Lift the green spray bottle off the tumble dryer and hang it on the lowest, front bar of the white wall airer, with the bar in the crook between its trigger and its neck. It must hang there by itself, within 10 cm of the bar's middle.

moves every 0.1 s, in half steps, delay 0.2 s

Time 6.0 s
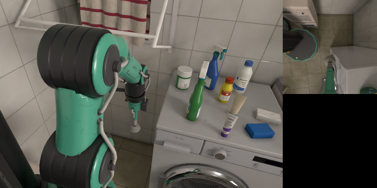C535 R500637386502599514524486596040e480528311

R551502539522474483500
R548500539521476481500
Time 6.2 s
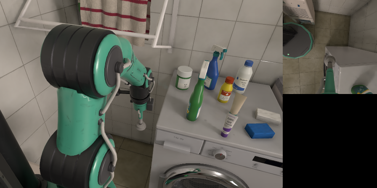C535 R506638390506598521515478596040e481528312

R545500538518476481500
R541498539517476479500
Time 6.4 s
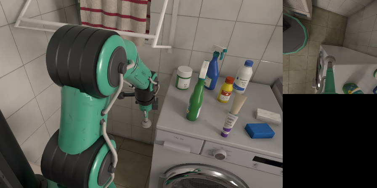C535 R511638395509595530503469595040e482529312

R539496543518476478500
R539496543517478476500
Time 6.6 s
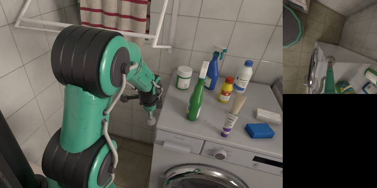C535 R516638399513592537492463593040e483529314

R538498542516478475500
R533496542516478475500
